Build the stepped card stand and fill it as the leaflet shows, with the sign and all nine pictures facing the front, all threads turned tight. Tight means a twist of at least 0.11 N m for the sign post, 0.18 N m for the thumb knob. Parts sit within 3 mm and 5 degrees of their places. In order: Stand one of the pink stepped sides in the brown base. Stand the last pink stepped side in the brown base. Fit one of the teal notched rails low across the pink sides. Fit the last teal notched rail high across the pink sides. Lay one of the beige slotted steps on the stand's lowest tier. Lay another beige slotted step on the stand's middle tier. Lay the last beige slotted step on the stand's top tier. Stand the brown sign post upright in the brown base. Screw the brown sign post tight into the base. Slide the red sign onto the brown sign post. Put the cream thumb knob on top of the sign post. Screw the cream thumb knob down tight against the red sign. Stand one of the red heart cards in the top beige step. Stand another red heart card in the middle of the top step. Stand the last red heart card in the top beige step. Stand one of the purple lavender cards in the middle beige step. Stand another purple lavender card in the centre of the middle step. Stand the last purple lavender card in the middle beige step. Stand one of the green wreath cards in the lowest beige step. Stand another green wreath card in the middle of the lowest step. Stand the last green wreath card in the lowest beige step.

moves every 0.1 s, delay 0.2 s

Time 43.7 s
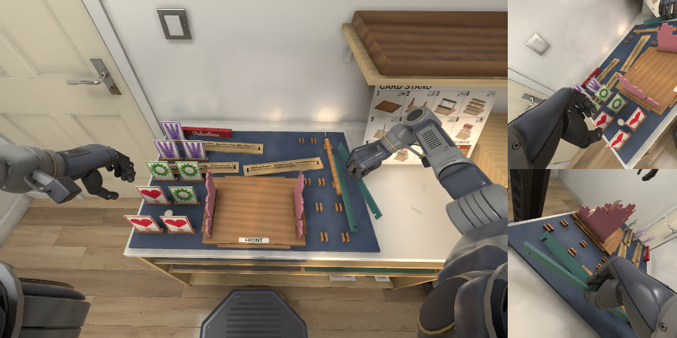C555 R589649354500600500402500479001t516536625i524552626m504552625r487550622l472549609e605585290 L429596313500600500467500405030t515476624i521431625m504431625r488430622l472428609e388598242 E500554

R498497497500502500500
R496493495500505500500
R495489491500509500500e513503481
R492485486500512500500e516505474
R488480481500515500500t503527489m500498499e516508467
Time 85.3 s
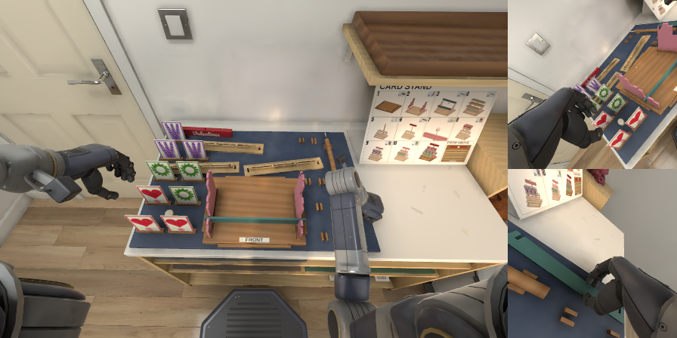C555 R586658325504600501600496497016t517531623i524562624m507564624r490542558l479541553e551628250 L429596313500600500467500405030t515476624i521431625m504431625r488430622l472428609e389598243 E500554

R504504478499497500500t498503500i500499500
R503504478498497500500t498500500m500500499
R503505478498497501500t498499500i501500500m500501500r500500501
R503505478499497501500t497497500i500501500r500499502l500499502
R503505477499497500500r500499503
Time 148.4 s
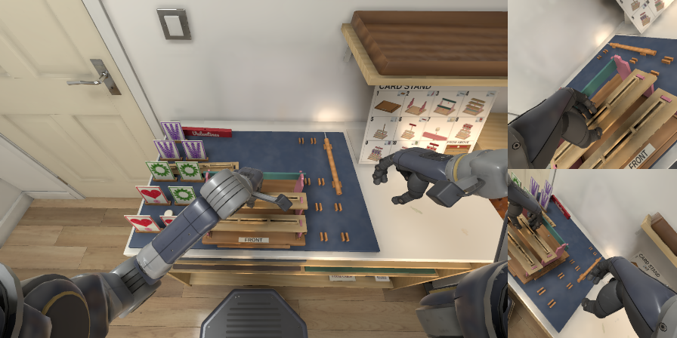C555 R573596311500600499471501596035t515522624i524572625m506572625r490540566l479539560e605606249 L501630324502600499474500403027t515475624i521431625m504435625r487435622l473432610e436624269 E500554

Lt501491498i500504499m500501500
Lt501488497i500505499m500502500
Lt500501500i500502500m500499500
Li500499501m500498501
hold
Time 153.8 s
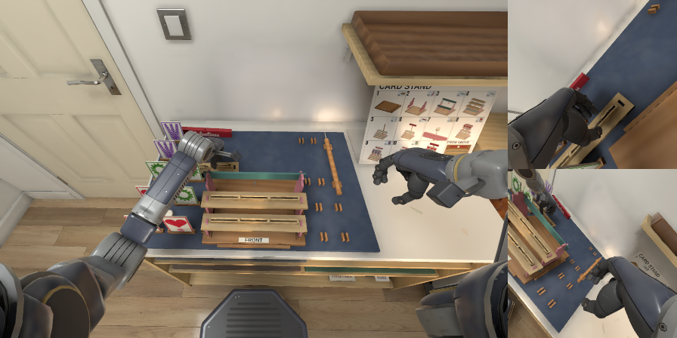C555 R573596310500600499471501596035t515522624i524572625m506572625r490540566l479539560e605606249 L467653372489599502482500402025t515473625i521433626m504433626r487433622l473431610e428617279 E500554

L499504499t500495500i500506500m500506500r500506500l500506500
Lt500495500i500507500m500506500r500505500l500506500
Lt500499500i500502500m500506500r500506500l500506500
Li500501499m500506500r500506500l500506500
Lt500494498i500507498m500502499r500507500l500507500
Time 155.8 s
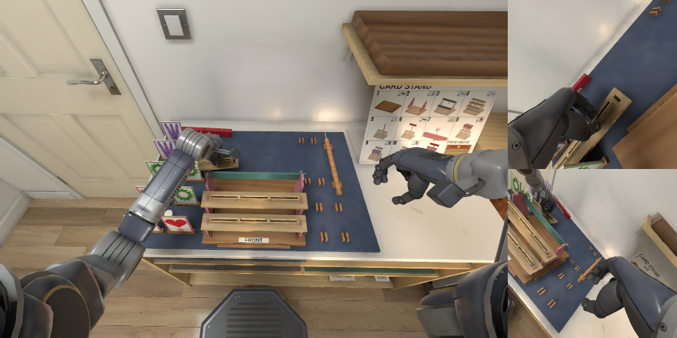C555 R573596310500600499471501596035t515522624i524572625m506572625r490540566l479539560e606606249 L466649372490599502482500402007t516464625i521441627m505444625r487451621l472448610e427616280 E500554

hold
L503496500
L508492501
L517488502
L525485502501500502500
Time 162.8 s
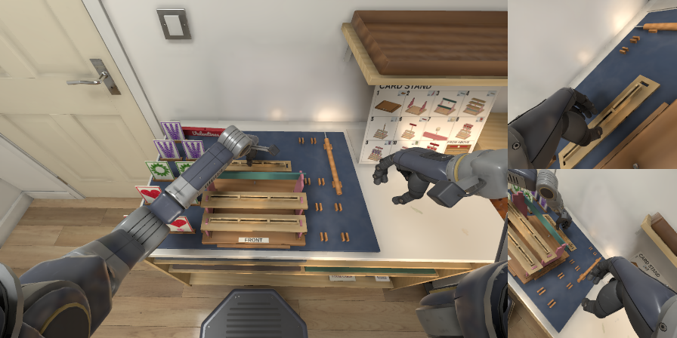C555 R573595310500600499471501596035t515522624i524572625m506572625r490540566l479539560e606606249 L498652375500600500478500403025t515474625i521433626m504433625r487432622l472431610e439612292 E500554

L499504499t500494500i500507500m500505500r500506500l500506500e498498502
Lt500494499i500502499m500505500r500506500l500506500
Lt500499499m500505500r500506499l500506500
Li500500499m500505500r500506499l501507500
Lm500505500r500505500
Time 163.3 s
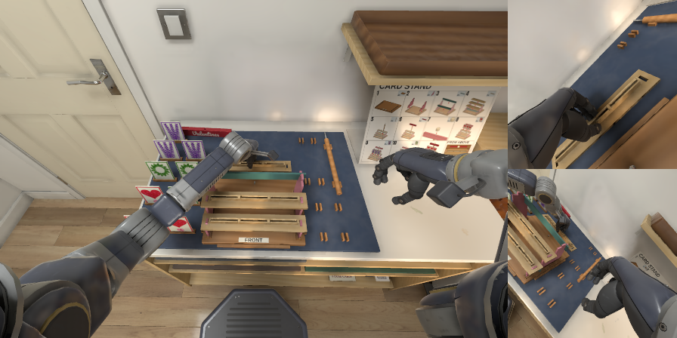C555 R573596310500600499471501596035t515522624i524572625m506572625r490540566l479539560e605606249 L498657374500600500478500403011t515467625i521441626m504441625r487442622l472440610e439612291 E500554

Lt500490497i500504499m500501499r500501500l500501499
Lt501480494i500509497m500502498
Lt502473490i499512496m500504497l500498500
L499496499t502476491m500506497r501503499
L499492499i499514495m501507497r501505498
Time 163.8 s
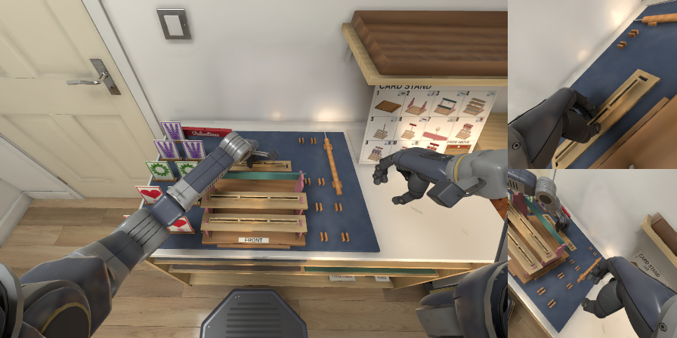C555 R573596310500600499471501596035t515522624i524572625m506572625r490540566l479539560e605606249 L498657374500600500478500403008t516465624i521441625m504443625r487447622l472446609e439612291 E500554

L499486499l500501500
L499482499
L500483500
L499488500
L500494499
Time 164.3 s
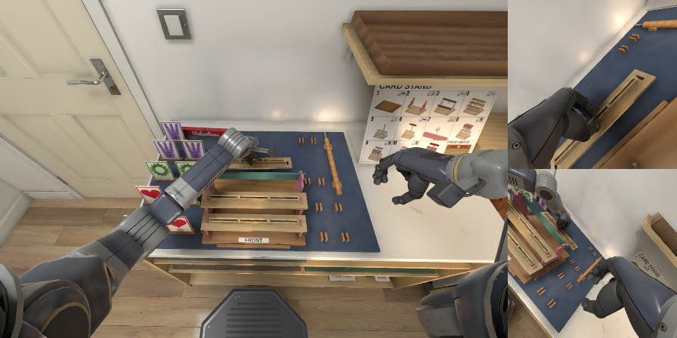C555 R573596310500600499471501596035t515522624i524572625m506572625r490540566l479539560e606606249 L498652374500600500478500403007t516463624i521440626m505443625r487448621l472446609e438612292 E500554

hold
L499499499
hold
hold
hold
hold
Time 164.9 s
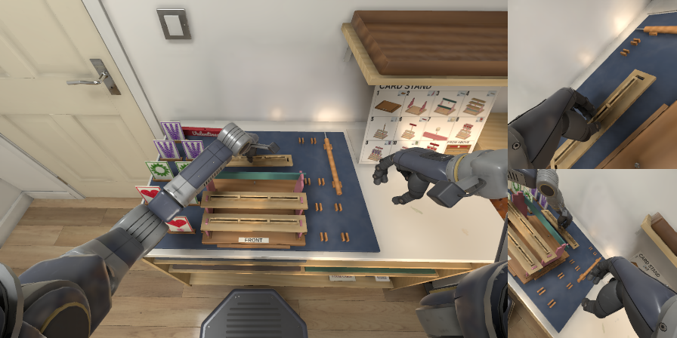C555 R573596310500600499471501596035t515522624i524572625m506572625r490540566l479539560e605606249 L498649374500600500478500403007t516463624i521440626m505443625r487448621l472446609e438611292 E500554

L499494496t500478491r501503499
L499488493
L499478488
L500469483500501500500
L500461479500501499500
L499455476e495495505
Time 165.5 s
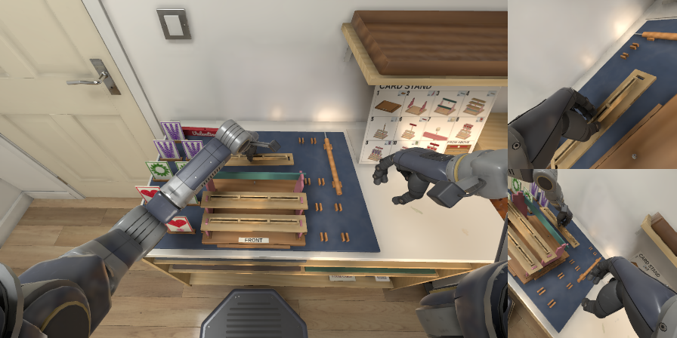C555 R573596310500600499471501596035t515522624i524572625m506572625r490540566l479539560e605606248 L498642371500600500477500403007t516463624i521440626m505443625r488448622l472446609e438611292 E500554

L499453475e496492509
L500453474500501500500e499491511
L502454472e502490512
L503457468500500500500e504489512
L504465462e505493508
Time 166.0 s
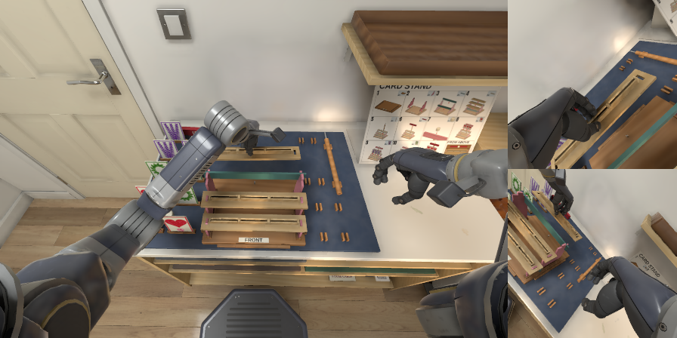C555 R573595310500600499471501596035t515522624i524572625m506572625r490540566l479539560e606606249 L499618358502600501476501403007t516463624i521440626m505444625r488448622l472446609e436609294 E500554

L504477458500501499500e506499503
L503497464e502508493
L502515474
L500518486
L499514495
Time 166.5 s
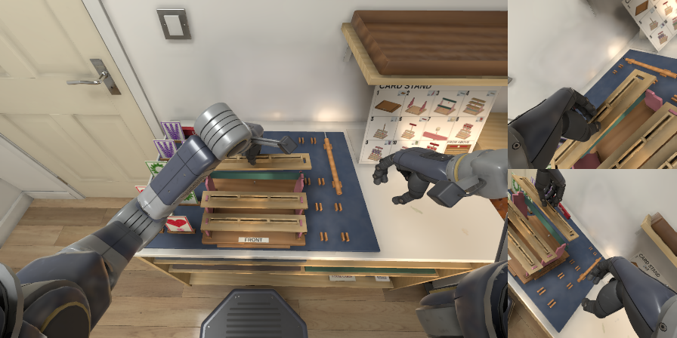C555 R573595310500600499471501596035t515522624i524572625m506572625r490540566l479539560e605606249 L501607339503600502476502403007t516463624i521440626m505444625r488448621l472446609e438608296 E500554

L499507498
hold
hold
Lt499479491i500515494
hold
hold
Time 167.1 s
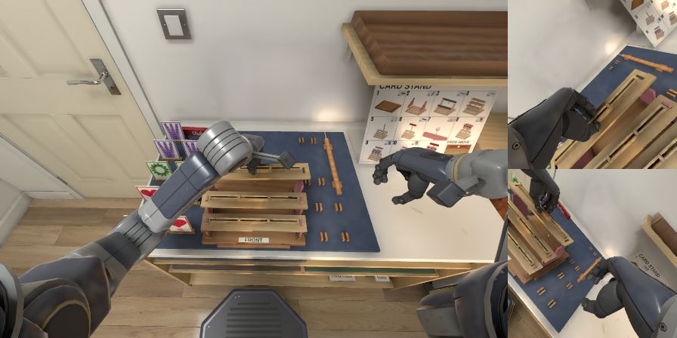C555 R573596310500600499471501596035t515522624i524572625m506572625r490540566l479539560e606606249 L501613337502600501476502403007t516463624i521440626m505444625r488448621l472446609e437612290 E500554

hold
L499503500501502500500
L499505501501503500500
L499503500
hold
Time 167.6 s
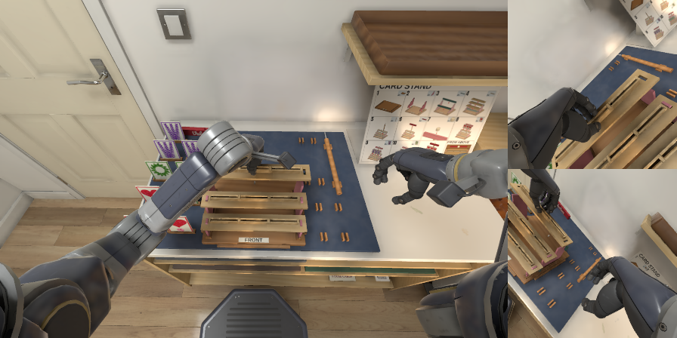C555 R573596310500600499471501596035t515522624i524572625m506572625r490540566l479539560e605606249 L501613337502600502474502403007t516464624i522441625m505444625r488447622l472446609e436613290 E500554

hold
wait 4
L499502499500498501500
L499505499499496502500
L500505499
L500505499
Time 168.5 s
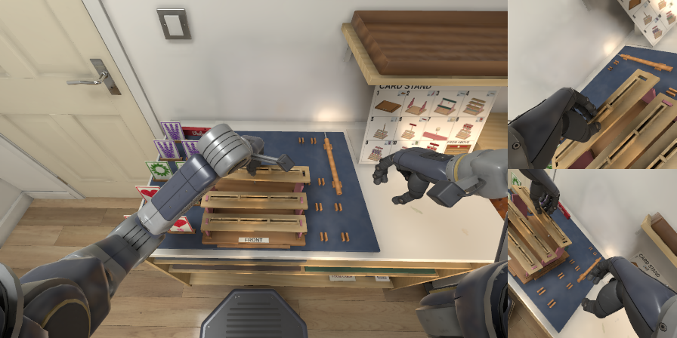C555 R573596310500600499471501596035t515522624i524572625m506572625r490540566l479539560e606606249 L501614337502600502474502403007t516464624i522441625m505444625r488447622l472446609e436613289 E500554

L499505499
L499504499
L499502499
hold
hold
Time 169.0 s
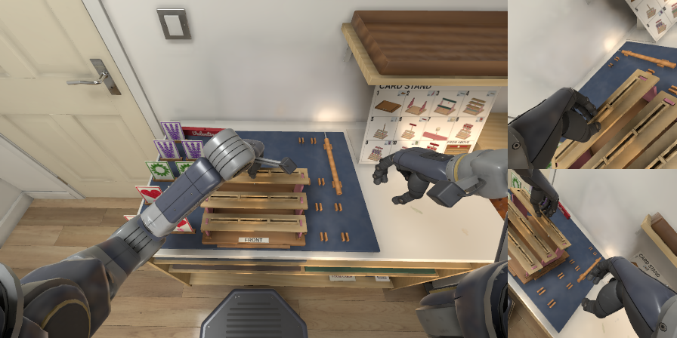C555 R573596310500600499471501596035t515522624i524572625m506572625r490540566l479539560e606606249 L501618337500600501477501403007t516464624i522441625m505444625r488447622l472446609e437614288 E500554

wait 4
L499502499
L499505499
L499504499
hold
hold
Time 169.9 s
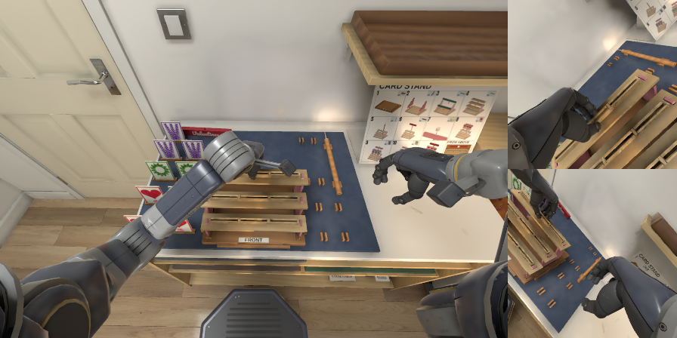C555 R573596310500600499471501596035t515522624i524572625m506572625r490540566l479539560e606606249 L501619337501600501477501403007t516464624i522441625m505444625r488447622l472446609e436615287 E500554

Lt500489497i499507498m500503499r500502499
Lt500501500i500501500m500501500r500501500
Lt500501500i500499500m500499500r500498500l500498500
Lt500502500i500497500m500497500r500497500l500497500
Lt500503500i500496500m500496500r500496500l500495500
Lt499506500i500494500m500492500r500492500l500491500
Lt499506500i500497500r500492500
Lt499506500i499499500r500492500l500492500
Lt499504500m499499500
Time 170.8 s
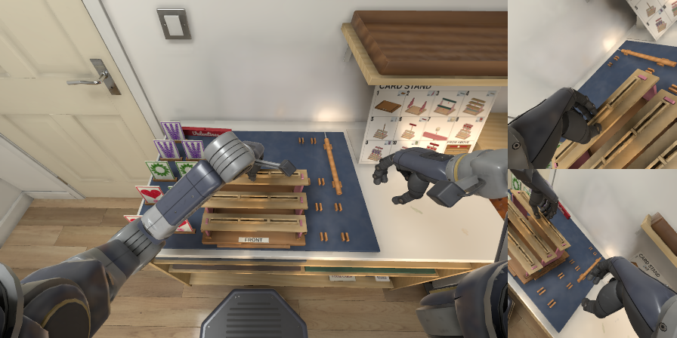C555 R573596311500600499471501596035t515522624i524572625m506572625r490540566l479539560e605606249 L501619337501600501477501403016t516468624i522436626m505438626r488442622l472440609e436615286 E500554

L499500498t499503500
Lt499502500
hold
hold
L499497499i500501499
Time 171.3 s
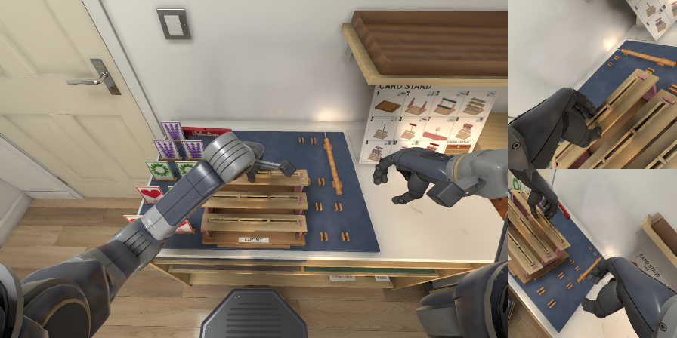C555 R573596310500600499471501596035t515522624i524572625m506572625r490540566l479539560e605606249 L501619337501600501477501403024t515474624i521435626m504435626r488434622l472432609e436615286 E500554

L499493499t500495499i500503499m500502499
L499487499t501491498i500505499m500503499
L500483499t501490498i500505499
L500485499t500502501i500498501m500499500
L499490500i500495501m500497501
L499495499
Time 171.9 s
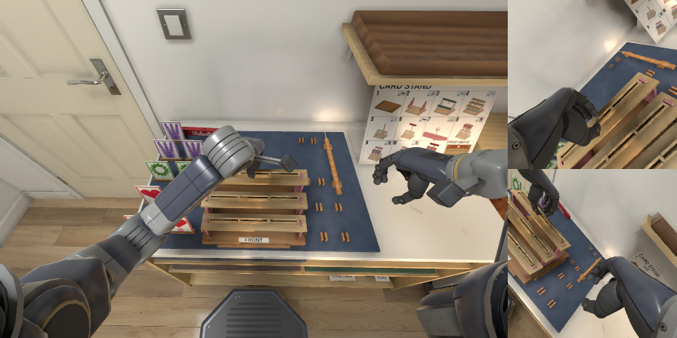C555 R573596310500600499471501596035t515522624i524572625m506572625r490540566l479539560e606606249 L501615337501600501477501403013t516466622i521440624m504437625r488434622l472432609e437613290 E500554

Lm500499500
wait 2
Lt500502501i500498501
Lt500510502i501488503m500493502r500505497l500501500
Lt500523502i501478502m501480503r501518485l503513494
Lt500532499i502468498m502468501r502524467l507527479
